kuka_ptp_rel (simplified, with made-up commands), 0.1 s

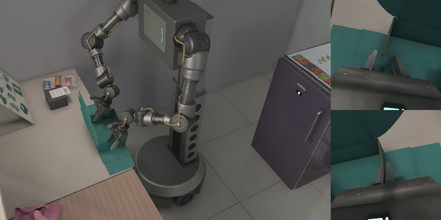R joints 49 19 -115 87 -12 -66 129, 458 -125 35, 58 -4 -81, -7 -100 0, 2. L joints 12 17 -61 87 17 -60 42, 453 102 37, 52 -5 -85, -9 -100 0, 46. Torso joints 909. Base. Camera 854 1274 1457, -39 -61 -69, -86 51 3

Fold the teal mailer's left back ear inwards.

R: PTP_REL {A1 -0.03, A2 -0.01, A3 0.06, A4 0.01, A5 -0.01, A6 -0.05, A7 -0.05}
R: GRIP(0.0)
L: PTP_REL {A1 0.21, A2 -0.46, A3 0.72, A4 -1.45, A5 -1.01, A6 0.96, A7 0.29}
